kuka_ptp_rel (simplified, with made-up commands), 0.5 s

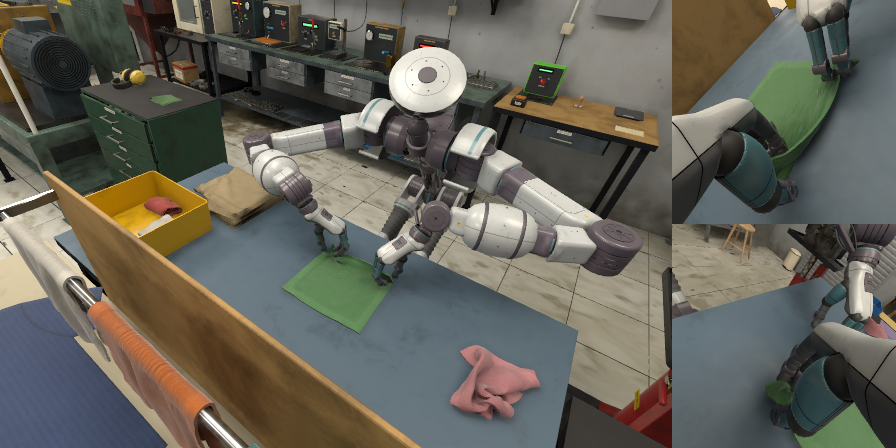R joints 109 49 -72 118 107 -71 -43, 580 -61 29, 0 1 -100, -30 95 1, 29, tips 21 35 153, 30 84 155, 6 85 154. L joints 121 68 -87 140 63 -65 47, 561 160 26, -4 3 -100, -86 51 5, 27, tips 21 -35 153, 29 -84 155, 6 -82 155. Torso joints 267. Base. Camera 1312 461 825, -65 -45 -61, -60 80 5

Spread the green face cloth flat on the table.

R: PTP_REL {A1 1.59, A2 0.56, A3 1.33, A4 0.89, A5 0.11, A6 0.09, A7 4.54}
R: GRIP(43.1)
R: SET_thumb({thumb_x 0.5, thumb_y -6.5, thumb_z 0.0})
R: SET_index({index_x -1.1, index_y 7.0, index_z 0.0})
R: SET_middle({middle_x -0.3, middle_y 7.3, middle_z 0.1})
L: PTP_REL {A1 3.19, A2 -0.47, A3 0.89, A4 -0.31, A5 3.48, A6 -2.00, A7 0.71}
L: GRIP(38.9)
L: SET_thumb({thumb_x -0.2, thumb_y 7.6, thumb_z 0.0})
L: SET_index({index_x 0.8, index_y -4.8, index_z 0.0})
L: SET_middle({middle_x 0.0, middle_y -6.6, middle_z 0.0})
